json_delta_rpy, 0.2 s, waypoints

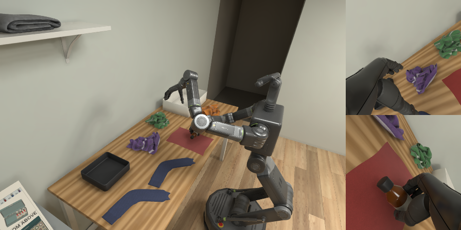R 479 -39 78, 0 -31 -95, 100 0 0, 32, tips 15 20 124, 21 66 125, 4 68 126, -12 70 121, -28 63 109. L 584 159 444, 0 0 -100, -100 0 0, 96, tips 15 12 123, 21 -106 124, 4 -106 125, -13 -107 122, -28 -104 102. Base. Camera 20 1278 1052, 39 -77 -50, -88 -48 5

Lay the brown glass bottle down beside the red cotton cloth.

{"right": {"position": {"x": -0.6, "y": -0.2, "z": -25.0}, "grip": 0.19, "thumb": {"thumb_x": 0.3, "thumb_y": 21.0, "thumb_z": -5.0}, "index": {"index_x": -0.4, "index_y": -11.9, "index_z": -3.4}, "middle": {"middle_x": 0.3, "middle_y": -8.9, "middle_z": -3.0}, "ring": {"ring_x": 0.1, "ring_y": -1.2, "ring_z": -0.3}, "little": {"little_x": 0.1, "little_y": 0.8, "little_z": 0.0}}, "left": {"position": {"x": -0.1, "y": 0.1, "z": 0.0}}, "base": {"forward": -0.1, "left": -0.1, "turn_left": 0.0}}
